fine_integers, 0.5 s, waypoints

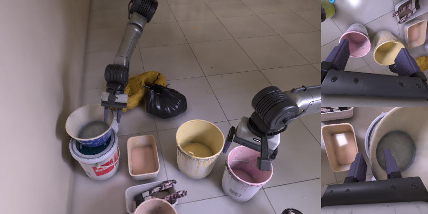R 515 -80 286, 44 40 -80, 87 -40 28, 38. L 298 361 419, 13 -3 -99, 53 -84 10, 94. Base. Camera 681 520 953, -39 -58 -71, -83 55 0
51463,-7986,28636,-23789,-16766,-9534,3783,29800,36131,41944,29483,8626,1875,9400,0,0,0

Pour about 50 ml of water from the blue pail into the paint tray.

51951,-7477,27237,-23812,-16756,-9541,3783,29792,36107,41938,29474,8623,1870,9400,9,-3,-1
